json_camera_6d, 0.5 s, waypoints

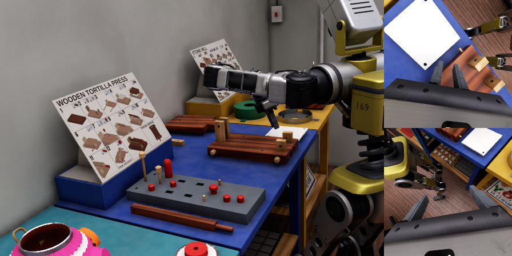R 760 -146 1612, -52 85 1, -41 -26 88, 100. L 340 -12 1650, 42 87 24, 10 22 -97, 24. Base. Camera 643, -9 -94 -33
{"right": {"position": [0.760, -0.146, 1.612], "rotation": [-0.752, -0.448, -0.484, -0.407, -0.262, 0.875], "gripper": 0.100}, "left": {"position": [0.340, -0.012, 1.650], "rotation": [0.901, -0.433, -0.003, 0.104, 0.222, -0.970], "gripper": 0.024}, "base": [0.000, 0.000, 0.000]}

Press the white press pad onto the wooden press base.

{"right": {"position": [0.711, -0.127, 1.624], "rotation": [-0.858, -0.394, -0.329, -0.260, -0.220, 0.940], "gripper": 0.100}, "left": {"position": [0.333, -0.030, 1.695], "rotation": [0.928, -0.303, -0.219, -0.124, 0.302, -0.945], "gripper": 0.064}, "base": [0.000, 0.000, 0.000]}
